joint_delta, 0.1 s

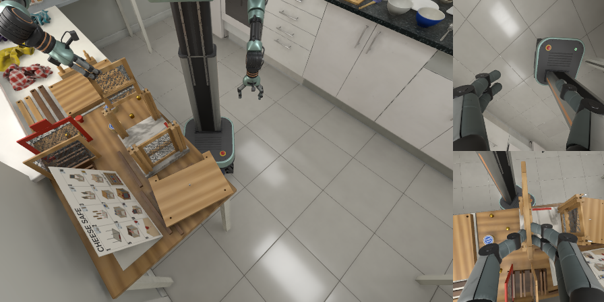R joints -6 74 119 102 -91 -9, 332 -324 1189, -22 43 -88, 80 59 9, 1, tips 0 -9 145, 12 9 146, -12 9 147. L joints -48 12 108 10 -59 94, 113 289 830, 1 0 -100, 0 -100 0, 90, tips 0 54 145, 12 -53 147, -12 -53 147. Torso joints 933. Base. Camera 1003 168 1734, -51 -1 -86, 1 100 -2

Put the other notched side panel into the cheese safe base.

R498489497490495498499t500523486i500482491m500481490 Lt500500501i500500500m500500500 B500500500
